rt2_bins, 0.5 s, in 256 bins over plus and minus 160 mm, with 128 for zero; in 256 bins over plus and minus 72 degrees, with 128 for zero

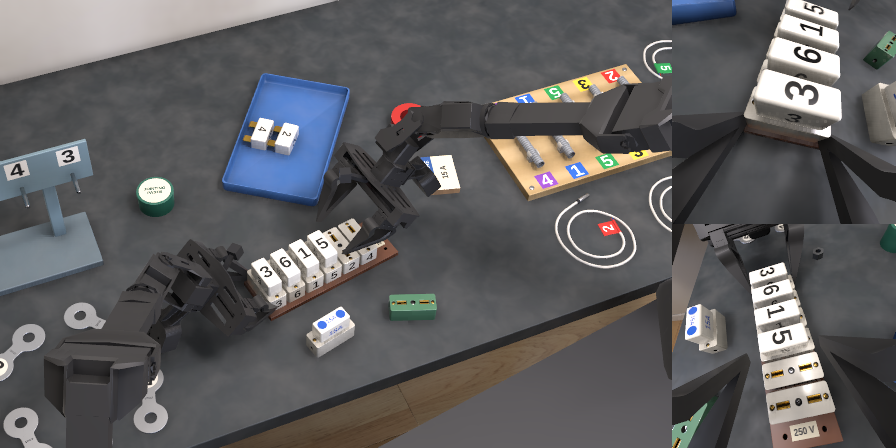R 478 -77 70, -1 65 -76, 100 3 2, 66. L 473 57 19, 4 -69 -72, -100 -5 0, 65. Camera -353 466 1309, 53 -34 -78, -51 -86 3

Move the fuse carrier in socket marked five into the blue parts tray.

0 129 140 113 128 128 128 1 128 128 128 128 128 128 28
